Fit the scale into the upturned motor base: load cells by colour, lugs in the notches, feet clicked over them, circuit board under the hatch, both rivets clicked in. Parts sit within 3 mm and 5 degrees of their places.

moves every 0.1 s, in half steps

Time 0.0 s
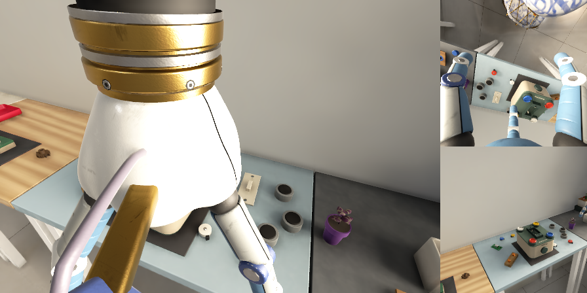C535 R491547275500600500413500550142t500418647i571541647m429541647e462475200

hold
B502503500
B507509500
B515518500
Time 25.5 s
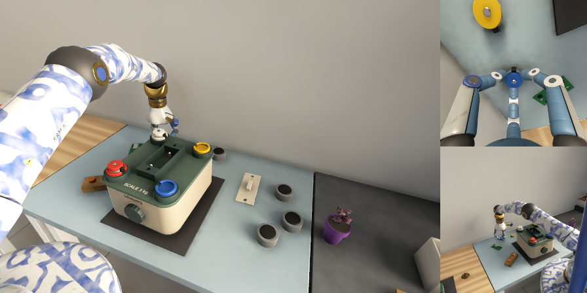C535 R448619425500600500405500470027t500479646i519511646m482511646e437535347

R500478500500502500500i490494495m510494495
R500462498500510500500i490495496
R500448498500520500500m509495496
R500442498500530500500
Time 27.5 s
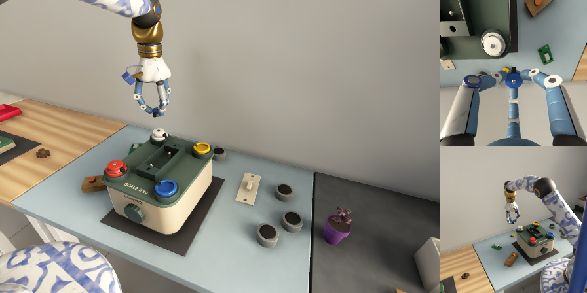C535 R455574398500600501444500583027t500479646i519511646m482510646e431496323

R514498443500536500500
R514500443498536500500
R514498445498538500500
R514498445498538500500
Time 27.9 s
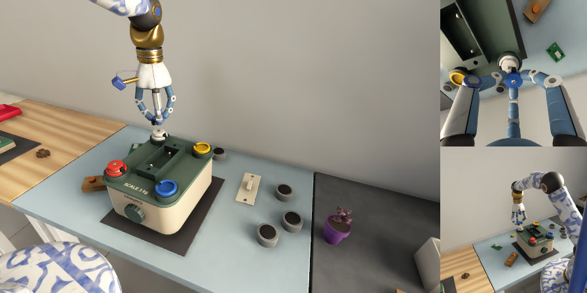C535 R459574385500600500470500595027t500479646i519511646m482510646e430489314

R514498443500536500500
R514498445500536500500
R514498445498538500500
R514500445498538500500
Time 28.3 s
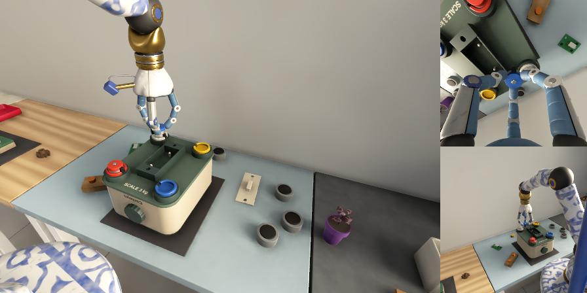C535 R462574373500600500499500600027t500479646i519511646m482510646e430484304

R514500445500536500500
R514498445500536500500
R514498445498538500500
R514500445498538500500
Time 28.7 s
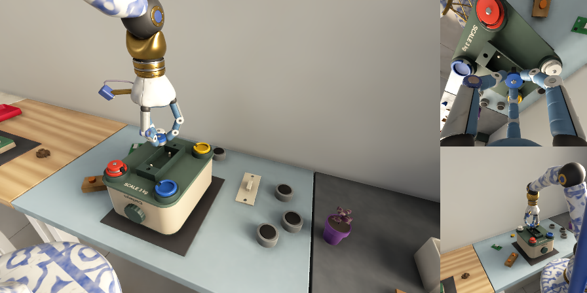C535 R465574360500600500527500596027t500479646i519511646m482510646e431480295

R514500445500536500500
R512498443500536500500
R514498443498538500500
R514498445498538500500
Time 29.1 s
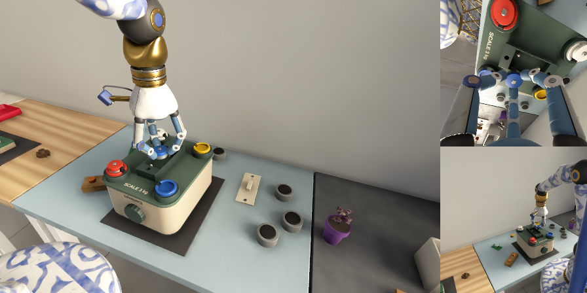C535 R468574348500600500554499584027t500479646i519511646m482510646e433477284

R514500445500536500500
R514500445500536500500
R514498447498536502500
R511498455498532502500
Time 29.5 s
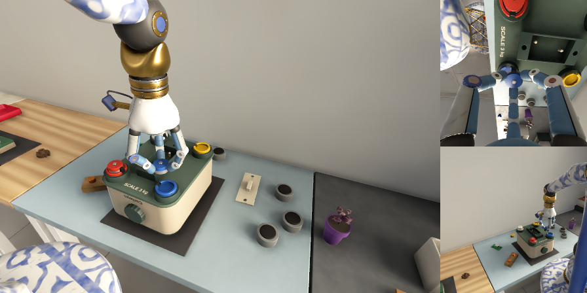C535 R472574336500600500575500566027t500479646i519511646m482510646e437475272

R509500465500526500500
R503500480
R500500494498504500500
R500500500
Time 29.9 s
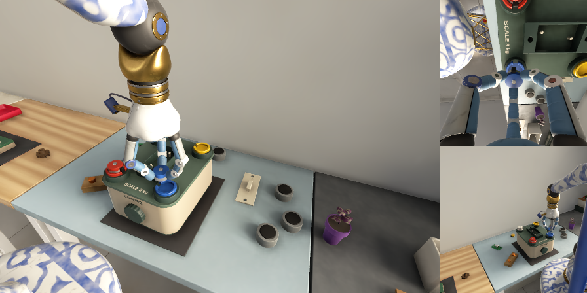C535 R472574332500600500581500559027t500479646i519511646m482510646e439475267

hold
R500500500
R502510502
R506522502
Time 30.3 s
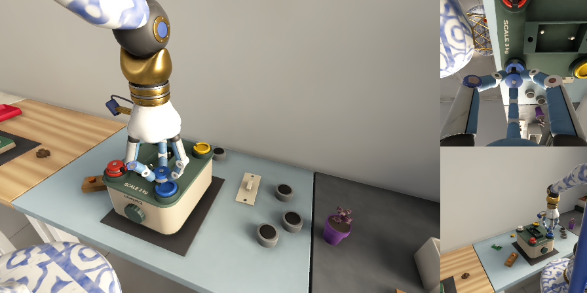C535 R473576332500600500581500559027t500479646i519511646m482510646e438475269

R506526500
R504526500
R502520500
R502516500
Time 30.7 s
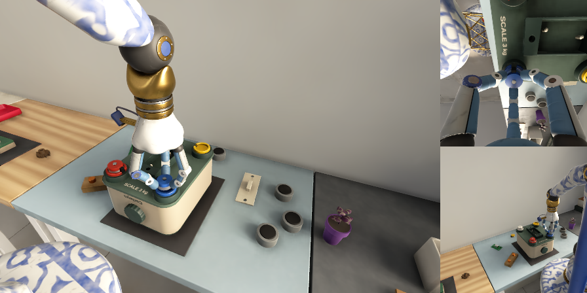C535 R473581332500600500581500559027t500479646i519511646m482510646e437475274

R502512500
R500508500t500506498i493495497m507496497
R500504500t500502499i498498499m502499499
Rt500499500i500501500m499500500
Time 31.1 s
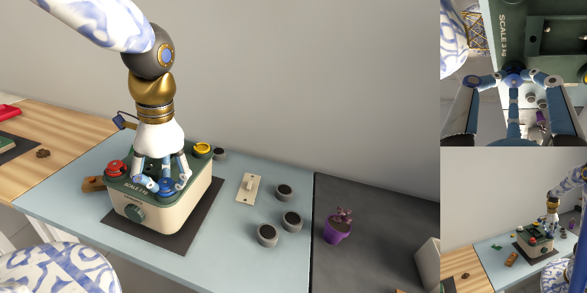C535 R474583332500600500581500559028t500478646i520511646m481511646e437475275

R500500500t500499500i501501500m499501500
Rt500498500i502501500m499501500
Rt500498500i502501500m498501500
Rt500497500i503502500m497501500
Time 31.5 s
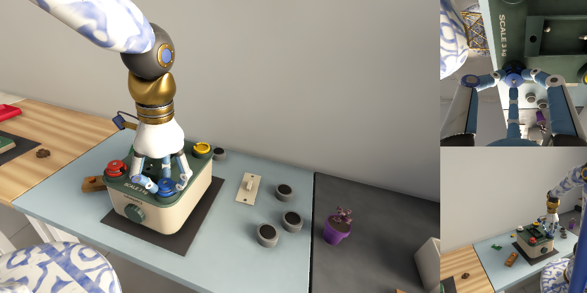C535 R474583332500600500581500559033t500476646i522512646m479512646e437475275

Rt500497500m497501500
Rm498501500
Rt500498500m499501500
Rm499501500
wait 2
R500486500
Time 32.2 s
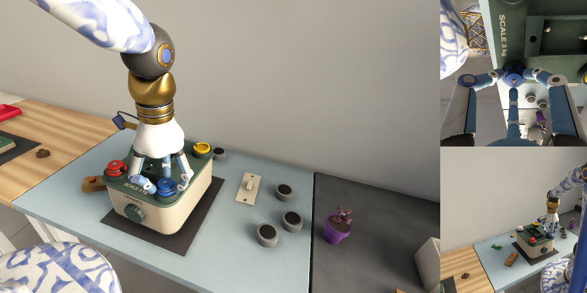C535 R474583332500600500581500559039t500472646i524514646m476513646e437475275

R500470504t500498500i502501500m498501500
R500466524
R500470550i501501500
R498482578500498500500e476508572
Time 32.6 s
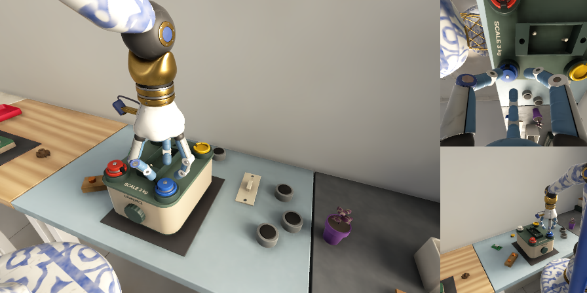C535 R474576338500600500581500559043t500471646i525514646m475514646e436475277

R499494596e468518600
R498500606
R498500608
R498500606
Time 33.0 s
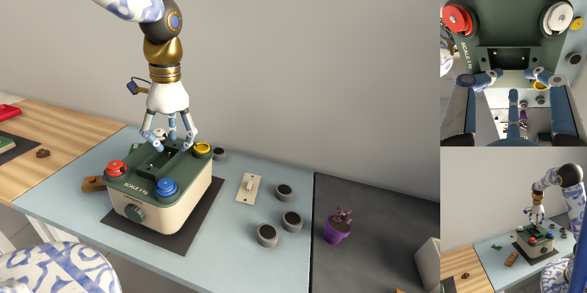C535 R473575361500600499580501560043t500471646i525515646m474514646e430481299

R498502606502498500500
R500508606
R500512606
R500522604
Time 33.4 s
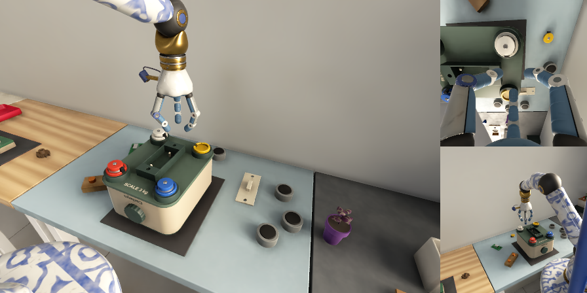C535 R472576384500600499580501561043t500471646i525515646m474514646e430493319

R498534600502498498500
R499548594
R500562584
R501578568504500500500e516576555
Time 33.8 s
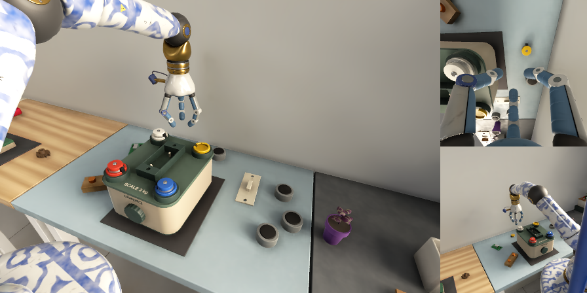C535 R471587405500600498579501561043t500471646i525515646m474514646e434510335

R502588552e513570545
R501588534504498500500e509558535
R503580518
R501560508
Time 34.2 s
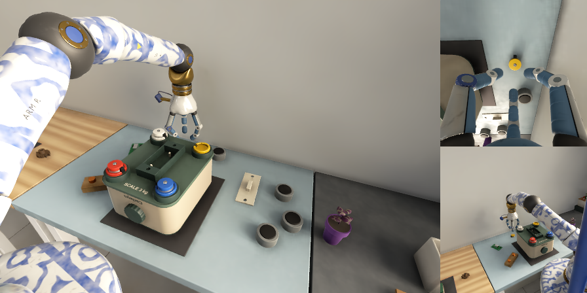C535 R471605413500600499578500562043t500471646i525515646m474514646e436523343

R502540502
R502520500
hold
hold
hold
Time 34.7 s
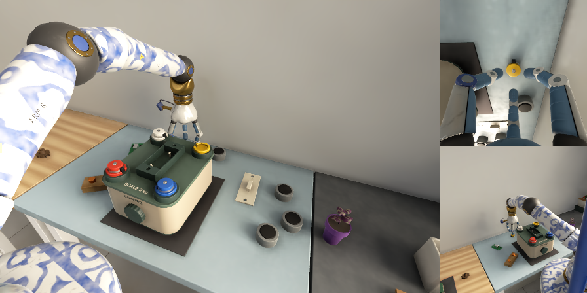C535 R472611414500600500578500562043t500471646i525515646m474514646e437526344

hold
R498514500
R498526500
R498530500
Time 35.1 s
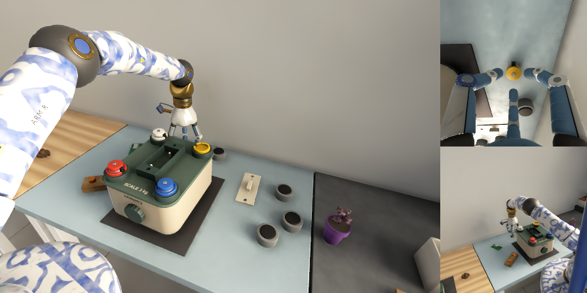C535 R471615414500600500578500562043t500471646i525515646m474514646e437527344

R498530500
R498524500
R500514500t500502500i498499500m502499500
R500508500t500508500i496498500m507496500
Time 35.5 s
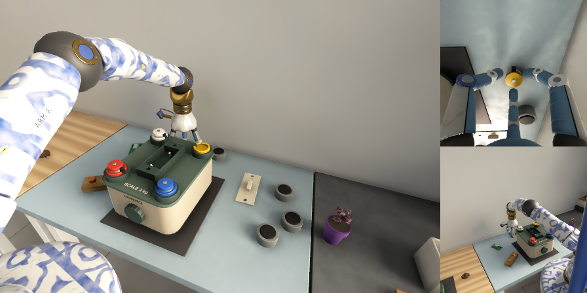C535 R471619414500600500578500562041t500472646i524514646m475514646e437529345

R500504500t500507500i496498500m508496500
R500502500i496498500m504498500
Rt500504500i496498500m504498500
Ri496498500m499500500
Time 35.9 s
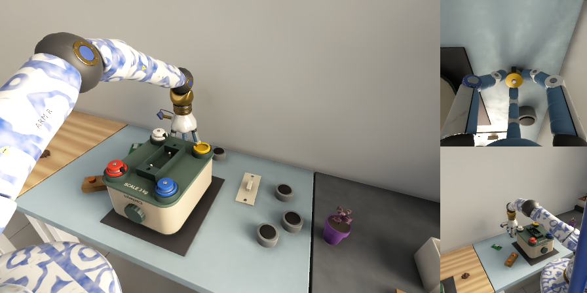C535 R471620414500600500578500562029t500478647i520512647m481511647e437529346

Rt500501499i498499499m502498499
R500498498t500504498i495496497m507496497
R500490498t500505497i494495496m509495496
R500478500i494496497m508496497
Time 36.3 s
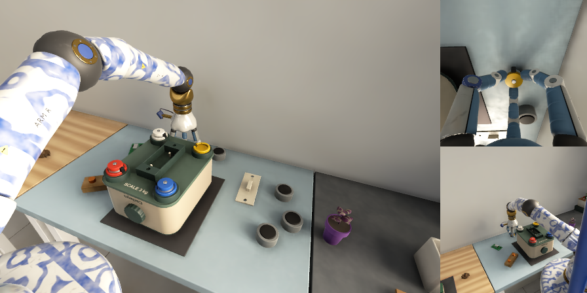C535 R471618414500600500578500562027t500478646i519511646m482510646e437529345

R500458500m507496497
R502440496m506496497
R505422490
R507410484m507496497
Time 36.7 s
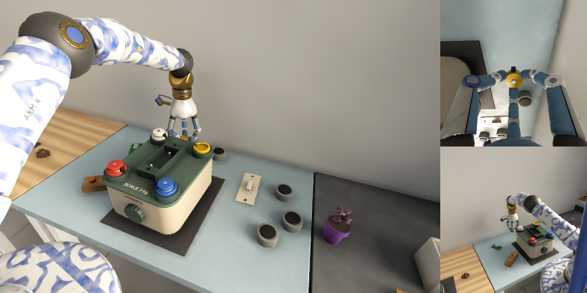C535 R472604413500600501578499562027t500478646i519511646m482510646e436522342

R510408473498502500500
R513412463t500507498i492496497m508495497
R518420451i491496496m509495496
R525428440t500508497i490495496m509494495e493442459
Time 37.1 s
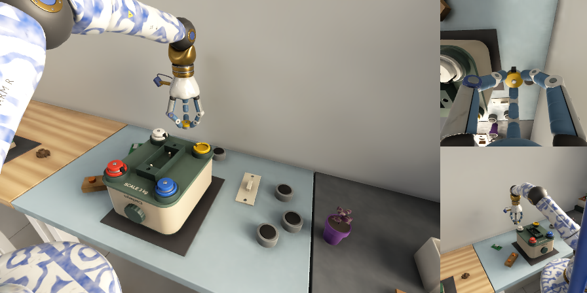C535 R475585403500600500579499561027t500479646i519511646m482510646e436509335

R527442430e493444455
R530452424500502500500e498444450
R534464416e500448448
R535474412498502500500
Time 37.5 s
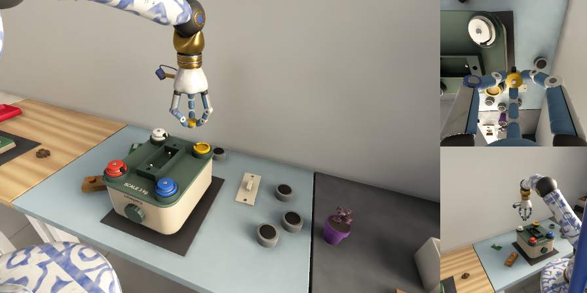C535 R482575386500600501580499561027t500479646i519511646m482510646e435496323

R532484416
R530492426
R522498444498502500500
R515500461
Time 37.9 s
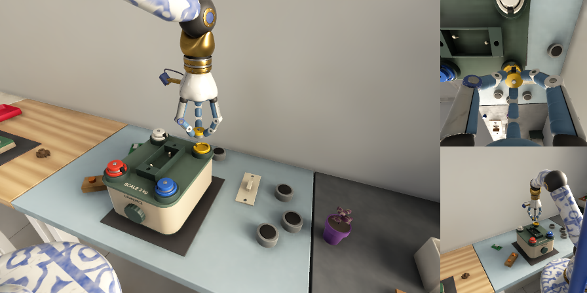C535 R488574371500600501580499560027t500479646i519511646m482510646e436489313

R507500481
hold
hold
R504510502
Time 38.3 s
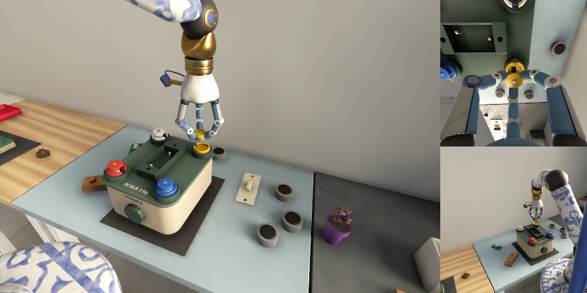C535 R488574370500600500580500560027t500479646i519511646m482510646e436488312

R506522502500502500500
R506526502
R502524500
R500522500
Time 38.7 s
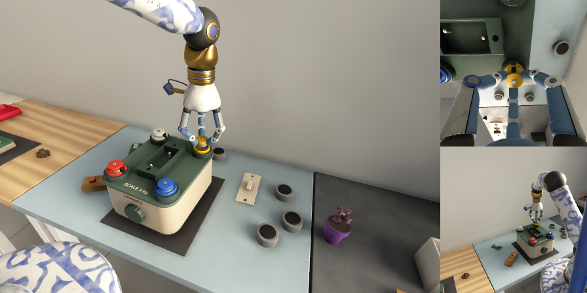C535 R489580370500600500581500559027t500479646i519511646m482510646e437490314

R500516500
R500512500
R500508500t500506498i493496497m507496497
R500504500t500502499i498499499m502499499
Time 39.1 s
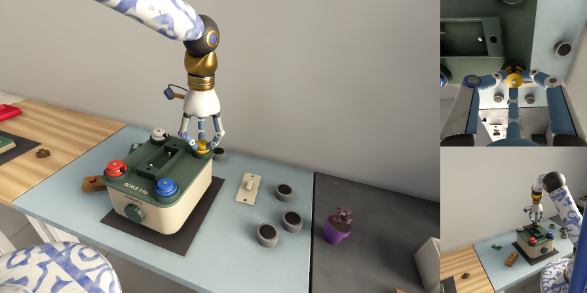C535 R489583370500600500581500559027t500479646i519511646m482510646e437490315

Rt500499500i501500500m499500500
Rt500499500i501501500m499500500
Rt500498500i501501500m499501500
Rt500498500i502501500m498501500
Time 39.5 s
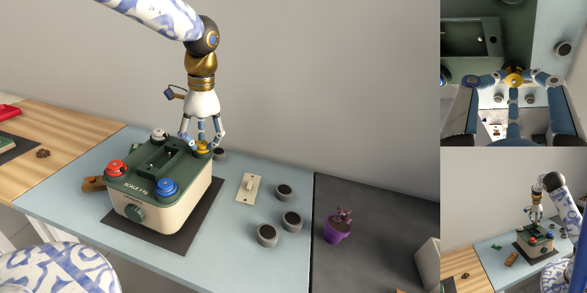C535 R489583370500600500581500559031t500477646i521512646m480511646e437490315

Rt500497500i502501500m498501500
Rt500497500m497501500
Rm498502500
Rt500498500i501500500m498502500
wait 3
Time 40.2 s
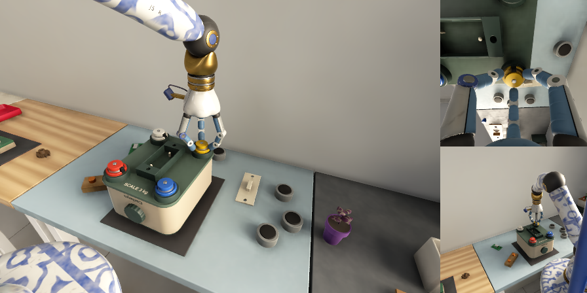C535 R489583370500600500581500559038t500472646i523513646m477514646e437490315

R500486500i501501500
R502472502t500497500i504502500m497502500
R508466523500494500500t500491500i508505500m492504500
R514470547500488500500t500489500i510506500m490506500
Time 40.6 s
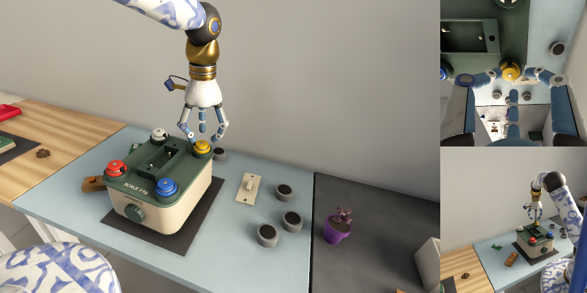C535 R491577374500600500579500561050t500467646i528516646m472516646e438490315

R521486570500486500500
R526504586500484500500
R529520590500484500500t500498500
R527532588500484500500
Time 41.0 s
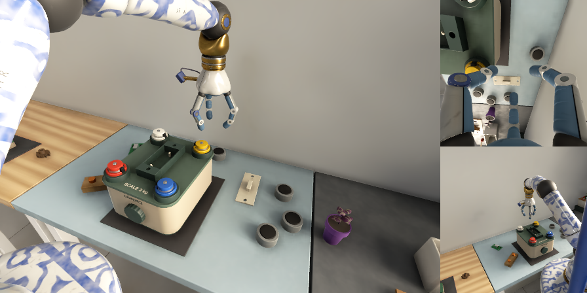C535 R496578392500600499571501570063t500461646i534520646m466520646e445502328

R524546580502484500500
R523560572502484500500
R518572559502486500500
R515582545502486500500
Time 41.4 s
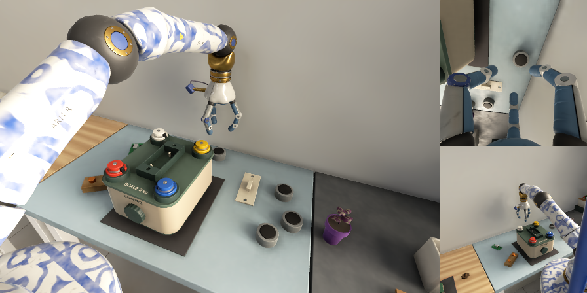C535 R500592407500600499562501578063t500460646i534520646m466520646e455522339

R510584531504484500500
R507578519504484500500e505544516
R501560508502484498500
R500542504500486498500
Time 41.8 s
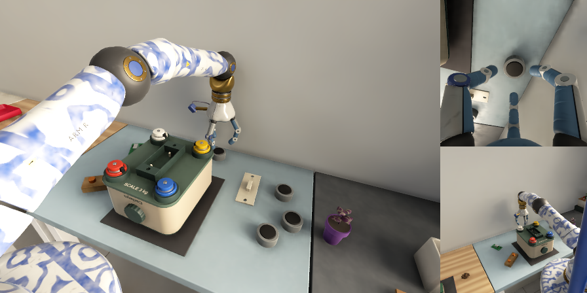C535 R501607411500600500552500585063t500460646i534520646m466520646e458533343

R500520500500492500500
hold
hold
R500500500
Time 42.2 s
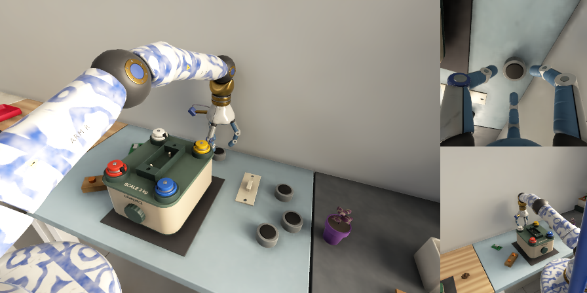C535 R501609411500600500550500586063t500460646i534520646m466520646e458534343

R500502500
R500516500
R500530500
R500536500
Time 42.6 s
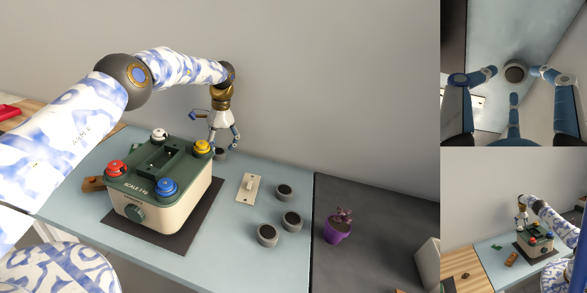C535 R501614411500600500550500586063t500460646i534520646m466520646e458536344

R500534502
R500524500
R500514500t500502500i498499500m502499500
R500508500t500508500i493496500m506496500
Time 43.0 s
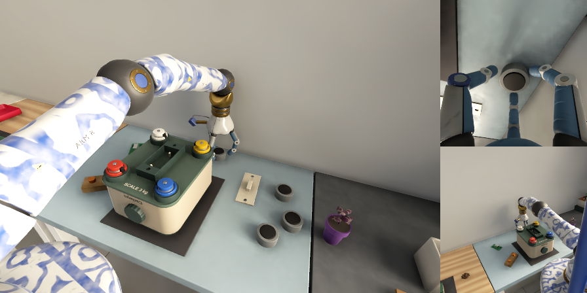C535 R501619411500600500550500586061t500461646i533519646m467520646e458538344

R500506500t500506500i496498500m504497500
Rt500507498i492495498m508495498
Rt500501500i499499500m501499500
hold
Rt500509498i488493497m511494497
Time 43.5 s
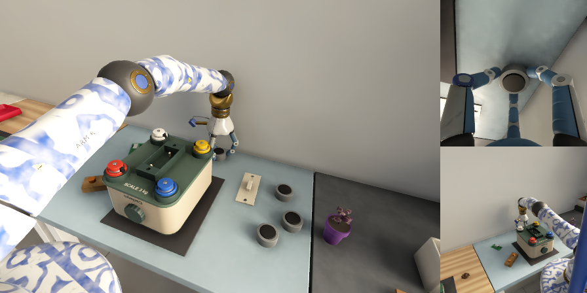C535 R501619411500600500550500586051t500467646i529517646m471517646e458539344

R500498500t500520493i477487490m523487490
R500490500t500525490i471483485m529483485
R500478500
R498458498500498500500t500523490
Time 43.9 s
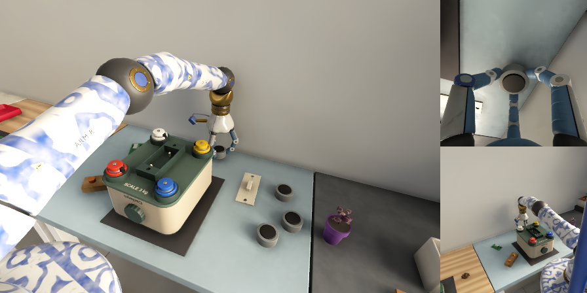C535 R501616411500600500550500586046t500469646i527516646m473516645e458538344

R496438498
R490418493500496500500
R485404489
R473402482500496500500
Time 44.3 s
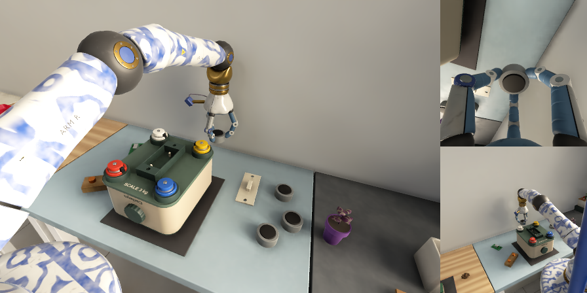C535 R499597409500600500548499588046t500470646i527516646m473516645e456527341

R462406477
R450414468498498500500
R439426461498496500500e441424463
R429440455e435426457
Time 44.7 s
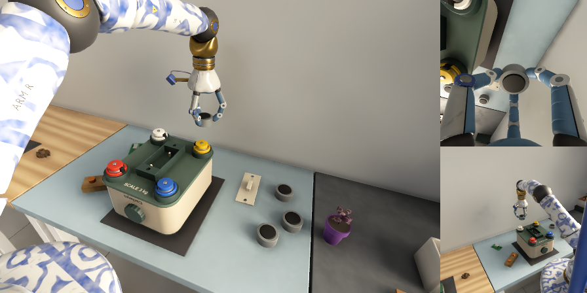C535 R487579401501600501546499589046t500470646i527516646m473516645e445510334

R422452450498498502500e438428449
R418464448498496502500
R416476448
R420486450498496500500
